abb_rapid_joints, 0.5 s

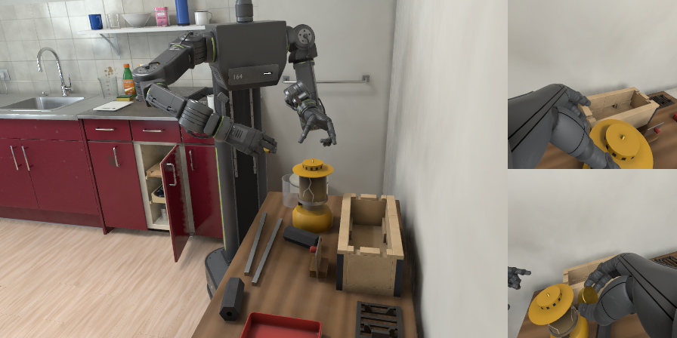R joints 74 41 -82 61 140 -53 -13, 619 -148 281, -34 71 -62, 90 43 0, 20, tips 13 25 104, 20 57 105, 5 58 105, -9 36 47, -18 35 43. L joints 17 3 -33 115 157 81 -84, 549 37 246, 56 -47 -68, -65 -76 -1, 67, tips 13 10 103, 15 -89 104, 3 -49 92, -10 -57 97, -21 -66 91. Torso joints 815. Base. Camera 1563 -506 624, -88 30 -37, 34 94 -5
T_ROB_R: MoveAbsJ [73.8,41.4,-82.1,61.5,139.9,-52.6,-12.7], vmax, fine, tool0;
T_ROB_R: g_MoveTo 20.1;
T_ROB_R: Set_thumb [12.6,24.5,104.1];
T_ROB_R: Set_index [20.1,56.7,105.0];
T_ROB_R: Set_middle [5.2,57.7,105.1];
T_ROB_R: Set_ring [-8.6,36.3,47.1];
T_ROB_R: Set_little [-18.2,35.1,42.9];
T_ROB_L: MoveAbsJ [16.5,3.1,-33.4,114.8,156.6,80.8,-83.7], vmax, fine, tool0;
T_ROB_L: g_MoveTo 67.1;
T_ROB_L: Set_thumb [12.8,10.3,103.3];
T_ROB_L: Set_index [14.8,-89.5,103.8];
T_ROB_L: Set_middle [2.6,-49.3,91.7];
T_ROB_L: Set_ring [-10.4,-56.8,97.0];
T_ROB_L: Set_little [-21.2,-65.6,90.8];
Set_torso [815.1];
Set_base [0.0,0.0,0.0];

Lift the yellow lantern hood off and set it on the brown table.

T_ROB_R: g_MoveTo 5.1;
T_ROB_R: Set_thumb [14.4,39.6,99.1];
T_ROB_R: Set_index [19.1,48.2,102.5];
T_ROB_R: Set_middle [5.3,49.6,102.1];
T_ROB_R: Set_ring [-8.7,36.6,46.9];
T_ROB_R: Set_little [-17.9,35.1,43.0];
T_ROB_L: MoveAbsJ [16.5,3.1,-33.4,114.7,156.6,80.6,-83.6], vmax, fine, tool0;
T_ROB_L: g_MoveTo 59.7;
T_ROB_L: Set_thumb [12.9,9.3,103.9];
T_ROB_L: Set_index [13.1,-87.7,104.5];
T_ROB_L: Set_middle [5.1,-36.2,62.1];
T_ROB_L: Set_ring [-8.1,-33.3,56.8];
T_ROB_L: Set_little [-18.1,-32.7,50.6];
Set_base [0.0,0.2,0.0];
